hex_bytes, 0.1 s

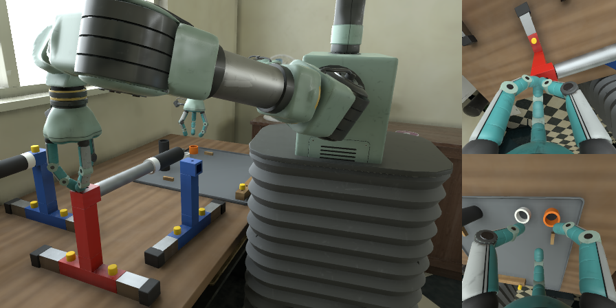R -153 379 1413, -6 99 -14, 80 13 58, 54, tips 0 -35 147, 30 18 147, -30 17 147. L -280 264 598, -1 100 0, 23 0 97, 0, tips 0 5 145, 6 -3 145, -3 -4 145. Base. Camera 1280, 1 32 95, 100 -2 0

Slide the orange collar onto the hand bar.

81680A8687E67FC7ED9EE800800800800800800800800800804800802800800800A82800800800800800800800800800800800800
